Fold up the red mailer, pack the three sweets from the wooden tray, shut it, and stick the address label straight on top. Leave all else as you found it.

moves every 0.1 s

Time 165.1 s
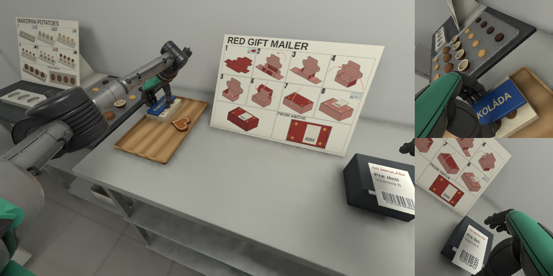C544 R586571299506599513536486592096t515488623i521606624m504606625r487607622l472603603e624540201 L452600407500600500590500457045t515482624i521422625m504422625r489422621l473426609e437550319 E522538

L499498497
hold
Lt501484497
hold
hold
L500499500t501488498i499506499m500504499
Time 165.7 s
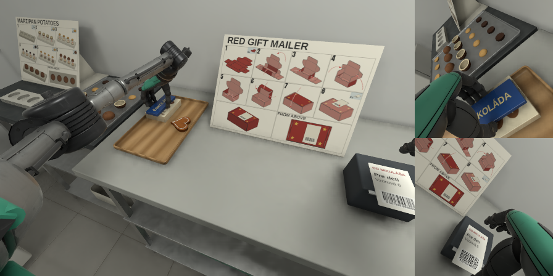C544 R586571299506599513536486592096t515488623i521606624m504606625r487607622l472603603e624540201 L452599406500600500590500457045t515482624i521422625m504422625r489422621l473426609e435550319 E522538

L500498500t500496500i500502500m500501500r500501500
Lt500501500i500499500m500499500r500499500l500499500
Lt500501500m500499500r500498500l500498500
Lt500501500i500498500m500498500r500497500l500497500
L500498500t500502500i500498500m500498500r500497500l500497500
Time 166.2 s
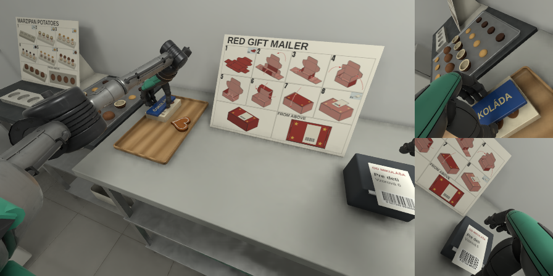C544 R586571299506599513536486592096t515488623i521606624m504606625r487607622l472603603e624540201 L452599406500600500590500457050t515484624i521420626m504420625r488420621l473423609e435550319 E522538

L500491500t500507500i500495500m500495500r500494500l500493500e498493501
L501484500t500512500i500490500m500489500r500490500l500489500
L503478499500502500500t500515500i500486500m500485500r499486500l500486498
L505478496500506499500t500517500i500484500m500483500r499485500l500486496
L507485493500512500500t500514499i500487499m500487500r499486500l500488495
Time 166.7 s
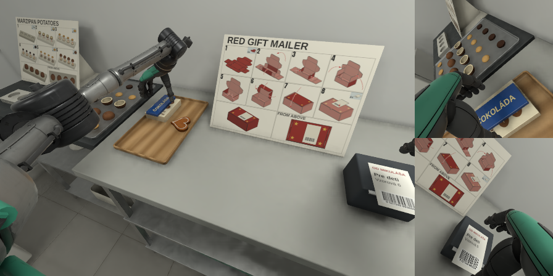C544 R586571299506599513536486592096t515488623i521606624m504606625r487607622l472603603e624540201 L454590405500600500588500452090t515505625i521400626m504400625r488401622l472404607e433547319 E522538

L509495490500516500500i500494499m500493500r500493500l500491496
L510501489500519500500r500497500
L510501488500519500500
L511501488500520500500
L512502488500520499500
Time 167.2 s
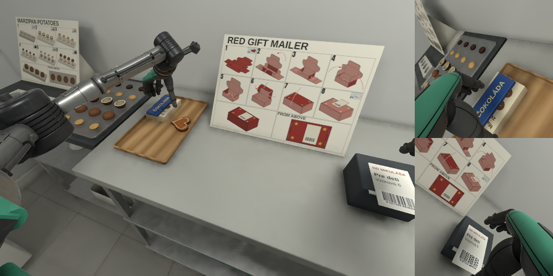C544 R586571299506599513536486592096t515488623i521606624m504606625r487607622l472603603e624540201 L459590400500600500566501425096t515510624i521398626m504396625r488396622l472398603e422549315 E522538

L511501489500519499500
L511501488499519500500
L511501488499519500500e484497493
L511502488500519500500e483495492
L511501489500519499500e485498492
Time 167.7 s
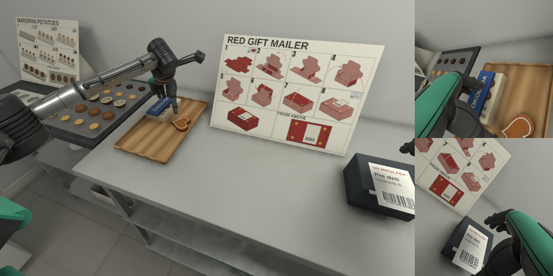C544 R586570299506599513536486592096t515488623i521606624m504606625r487607622l472603603e624541201 L465591393500600500537500407096t515510624i521398626m504396625r488396622l472398603e413548311 E522538

L511501489500519499500e487500492
L511502488500519500500
L511501488500520500500
L511501489499520500500
L511501489499519499500
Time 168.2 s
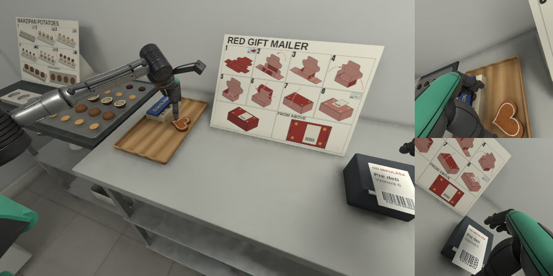C544 R586571299506599513536486592096t515488623i521606624m504606625r487607622l472603603e624540201 L471592388500600500502500400096t515510624i521398626m504396625r488396622l472398603e407548307 E522538

L511501489500519499500
L511501489500518500500
L506501493500511500500
L502500497
hold
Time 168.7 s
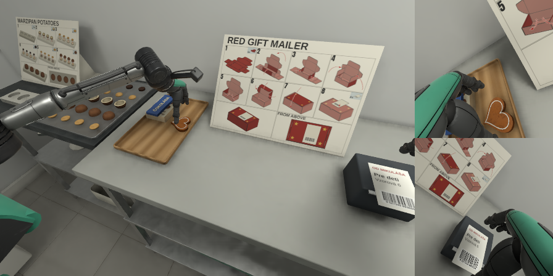C544 R586571299506599513536486592096t515488623i521606624m504606625r487607622l472603603e624540201 L475592384500600500482500402096t515510624i521398626m504396625r488396622l472398603e404548305 E522538

hold
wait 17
L501510501500501500500
L501520502
L501524502500501500500
L500521502
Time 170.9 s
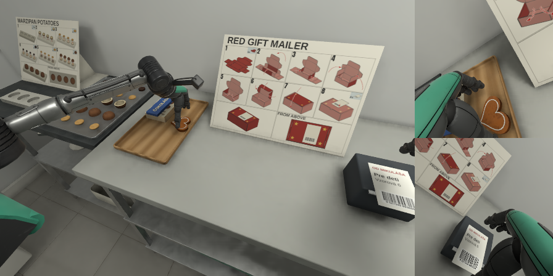C544 R586571299506599513536486592096t515488623i521606624m504606625r487607622l472603603e624540201 L475599385500600500481500402096t515510624i521398626m504396625r488396622l472398603e404550305 E522538

L500518501
L499516500
L500512500
L500510499
L500506499
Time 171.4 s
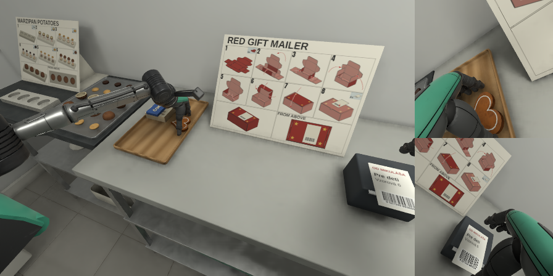C544 R586571299506599513536486592096t515488623i521606624m504606625r487607622l472603603e624541201 L475606385500600500481500402096t515510624i521398626m504396625r488396622l472398603e405552304 E522538

hold
hold
hold
L500503500t500496501i500499500m500503501r500502500l500502501
L500504500t500493501i500502500m500506501r500505500l500504502
Lm500506500r500505500
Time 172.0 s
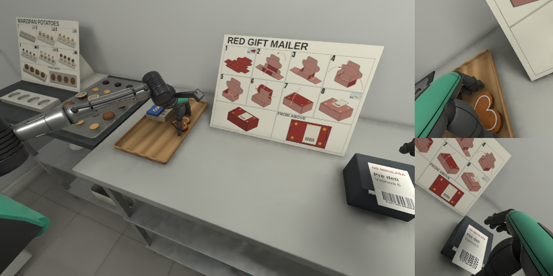C544 R586571299506599513536486592096t515488623i521606624m504606625r487607622l472603603e624541201 L475606385500600501481501402094t515506624i521399626m504397625r488398622l472400605e405552304 E522538

Lt500495500i500504500r500505500l500501501
Lt500496500i500504500m500506501r500505500l500501500
Lt500495500i500504500m500507501r500505500l500502501
Lt500494500i500504500r500505500l500505502
Lt500494501i500504500r500505500l500505502
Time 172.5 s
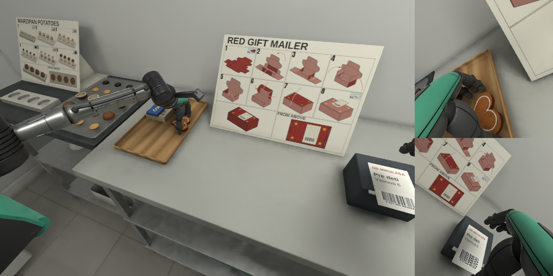C544 R586571299506599513536486592096t515488623i521606624m504606625r487607622l472603603e624541201 L475606385500600501481501402085t515502624i521406626m503399625r488406622l473405607e405552305 E522538

Lt500493501i500504500r500505500l500505502
Li500504500m501506501r500505500l499505501
Lt500495500i500504500r500505500
Li500504500r500505500l500504500
Lt500495500i500504500m500506500r500505500l500504500
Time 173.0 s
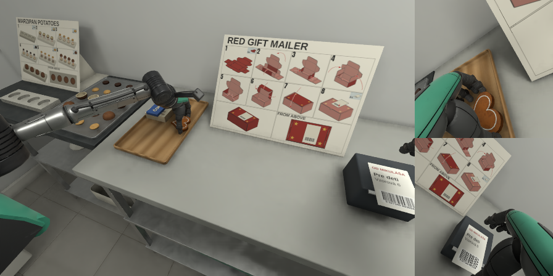C544 R586571299506599513536486592096t515488623i521606624m504606625r487607622l472603603e624541201 L475606385500600501481501402078t515499624i521410626m504401625r488415622l472415610e405552305 E522538

Lt500501500i500499500r500505500l500504500
L499499499r500505500l500504500e499495501
L499493499m500506500r500505500l500503500
L500485500t500499500r500505500l500503500
L501478500t500499500m500505500r500505500l500503500
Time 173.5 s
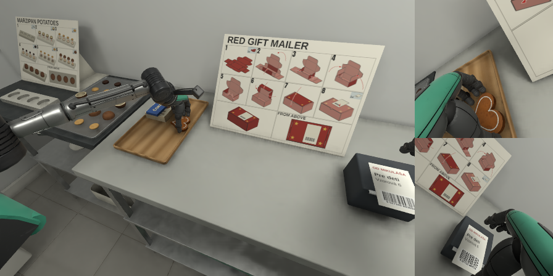C544 R586570299506599513536486592096t515488623i521606624m504606625r487607622l472603603e624540201 L475604385500600500481500402076t515500624i521409626m504409625r488423622l472421610e405550304 E522538

L500469499m500505501r500505500l500503500
L500464499m500505500r500505500l500503500
L500474500m500505500r500505500l500504500
L500490500m500505500r500505500l500504500
L500499500m500505500r500505500l500504500
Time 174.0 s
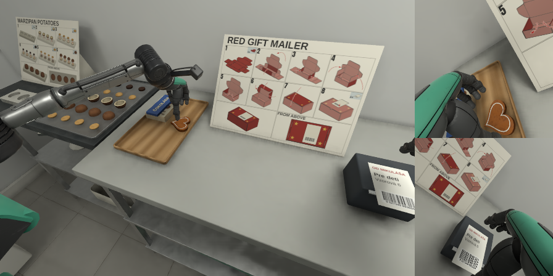C544 R586570299506599513536486592096t515488623i521606624m504606625r487607622l472603603e624540201 L475591385500600500481500402071t515499624i521409626m504417625r488431622l472426610e404547305 E522538

Lm500505500r500505500l500504500
Lm500505500r500505500l500505500
Lm500505500r500505500l500505500
Lm500505500r500505500l500506500
Lm500505500r500505500l500506500
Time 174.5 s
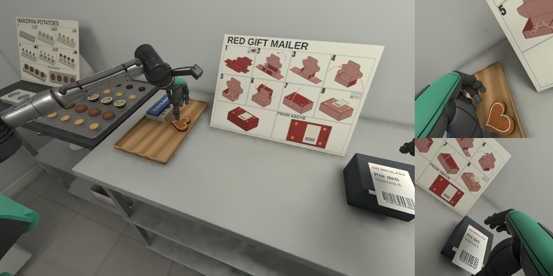C544 R586570299506599513536486592096t515488623i521606624m504606625r487607622l472603603e624540201 L475591385500600500481500402067t515499624i521409626m504425625r488439622l472434610e404547305 E522538

Lm500505500r500505500l500506500
Lm500505500r500505500l500506500
Lm500505500r500505500l501506500
Lm500505500r500505500l501506500
Lm500505500r500504500l500505500
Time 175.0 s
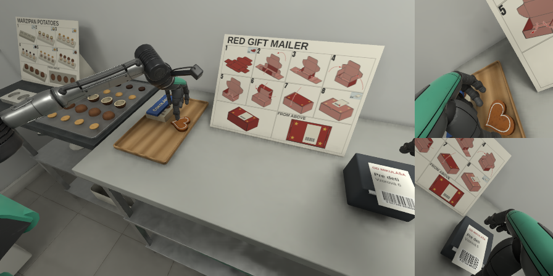C544 R586570299506599513536486592096t515488623i521606624m504606625r487607622l472603603e624540201 L475591385500600500481500402063t515499624i521409626m504433625r488447622l473444610e404547305 E522538

Lm500505500
Lm500505500
Lm500505500
Lm500505500
Lm500505500
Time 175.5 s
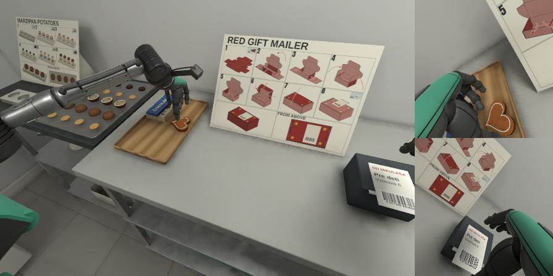C544 R586570299506599513536486592096t515488623i521606624m504606625r487607622l472603603e624540201 L475591385500600500481500402059t515499624i521409626m504441625r488449622l472447610e404547305 E522538

Lm500505500
Lm500505500
Lm500505500
Lt500492500i500502500m500500499r500483500l500485500
Lt500496500i500501500m500501500r499489500l500488500
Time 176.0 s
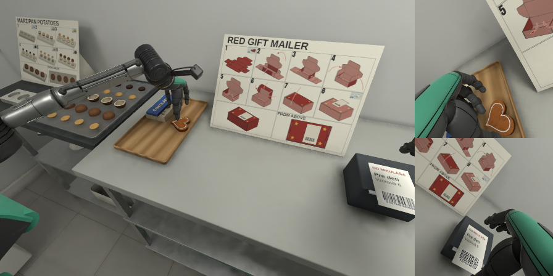C544 R586571299506599513536486592096t515488623i521606624m504606625r487607622l472603603e624540201 L475591385500600500481500402053t515497624i521410626m504448625r488445622l472443610e404547305 E522538

Lt500492500i500504500m500502500r500504500l501504499
Lt500490500i500504500r500506500l501507499
Lt500489500i500504500r501506499l501507499
Lt500491500i500504500r500504499l500503500
Lt500492500i500505500r500504500l500503500
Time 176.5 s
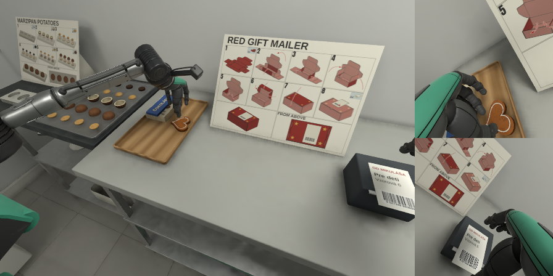C544 R586571299506599513536486592096t515488623i521606624m504606625r487607622l472603603e624540201 L475591385500600500481500402036t515483624i521415625m504450625r488446621l472445609e404547305 E522538

Lt500493500i500505500
Lt500493500i500505500
Lt500493500i500505500
Lt500493500i500505500
Lt500493500i500505500
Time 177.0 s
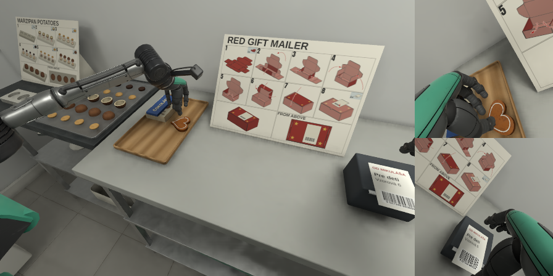C544 R586571299506599513536486592096t515488623i521606624m504606625r487607622l472603603e624540201 L475591385500600500481500402021t515472624i521424626m504450625r488449622l472447609e404547305 E522538

L500502500t500504500i500507500m500481501r500482500l500482500
L499507500t500512500i500499500m500475501r500477500l500477500
L499512500t500517500i500492500m500474500r500475500l500476500
L499514500501500500500t500518500i500485500m500480499r500479500l499479500
L500514499t500518500i500484500m500482499r500485500l501484499
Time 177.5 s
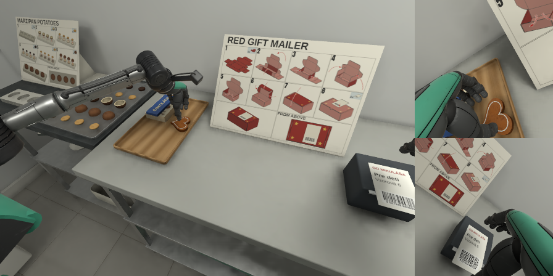C544 R586571299506599513536486592096t515488623i521606624m504606625r487607622l472603603e624540201 L475595385500600500481501402052t515486625i521419626m504420626r487420622l471417610e404548305 E522538

L499514499t500518500i500483500m500482500r500483500l501487496
L499514500t500515500i500486500m500485500r500486499l501489495
L500514500r500488499l500493497
L500514500l499494497
L500513500501499500500l499495498
